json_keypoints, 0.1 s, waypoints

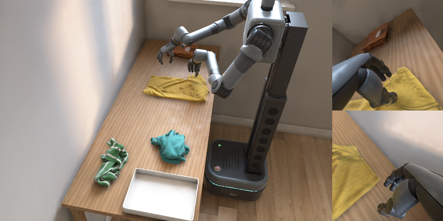R 600 -158 109, -1 0 -100, 96 30 -1, 42, tips 17 17 124, 26 76 125, 6 76 125, -15 77 121. L 394 -133 65, 0 1 -100, -38 93 1, 38, tips 17 -19 123, 26 -74 125, 6 -74 125, -15 -74 121. Base. Camera 265 1555 1208, 14 -73 -66, -98 -20 1
{"right": {"points": [601.6, -158.8, 228.7, 570.3, -167.4, 109.1, 629.9, -149.0, 108.4], "thumb": [16.6, 17.4, 123.8], "index": [26.2, 76.3, 125.1], "middle": [5.6, 76.1, 124.5], "ring": [-15.3, 76.8, 120.8]}, "left": {"points": [393.2, -134.8, 185.0, 382.6, -106.1, 65.4, 404.7, -160.2, 64.7], "thumb": [16.7, -19.2, 123.3], "index": [26.0, -74.1, 125.0], "middle": [5.6, -74.3, 124.6], "ring": [-15.0, -74.2, 121.3]}, "base": [0.0, 0.0, 0.000]}

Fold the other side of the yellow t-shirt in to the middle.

{"right": {"points": [638.1, -133.9, 207.1, 607.3, -141.6, 87.2, 667.2, -124.7, 86.9], "thumb": [16.8, 18.0, 123.8], "index": [26.0, 75.6, 125.1], "middle": [5.6, 76.2, 124.5], "ring": [-15.3, 75.8, 120.8]}, "left": {"points": [387.3, -148.5, 180.5, 376.4, -118.9, 60.9, 399.1, -175.0, 60.2], "thumb": [16.5, -18.8, 123.3], "index": [25.9, -74.6, 125.0], "middle": [5.6, -75.2, 124.6], "ring": [-15.0, -76.3, 121.3]}, "base": [0.3, 0.0, 0.000]}
